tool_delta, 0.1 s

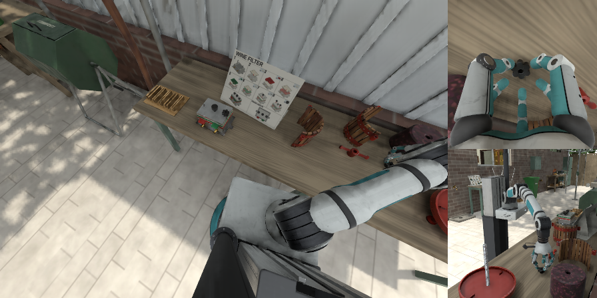R 884 727 273, 0 100 0, -66 -1 75, 56, tips 0 -36 147, 35 -11 147, 21 29 147, -21 29 147, -34 -11 147. Base. Camera 779, 0 90 43, 100 0 0

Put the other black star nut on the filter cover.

R499499522501501499491t500505500i495502500m497496500r503496500l505502500 B500500500
